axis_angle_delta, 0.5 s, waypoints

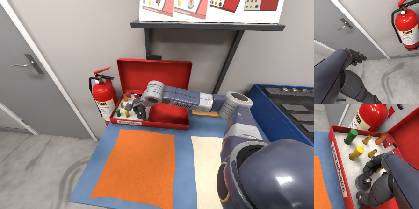R 537 -125 889, 0 0 -100, 97 25 0, 47, tips 15 16 124, 23 78 125, 6 78 125, -10 40 65, -21 39 59. L 495 321 1177, 0 0 -100, -100 0 0, 96, tips 15 12 123, 21 -106 124, 4 -106 125, -13 -107 122, -28 -104 102. Base. Head -24 42. Camera 110 -33 1352, 68 -30 -67, -41 -91 0

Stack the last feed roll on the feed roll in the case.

right position: 0.1 0.0 3.4; thumb: 0.0 0.0 0.0; index: 0.0 0.0 0.0; middle: 0.0 0.0 0.0; ring: 0.0 0.0 0.0; little: 0.0 0.0 0.0
left position: 0.0 0.0 0.0; rotation: 0.97 -0.23 -0.05 0.1
base: 0.0 0.0 0.0
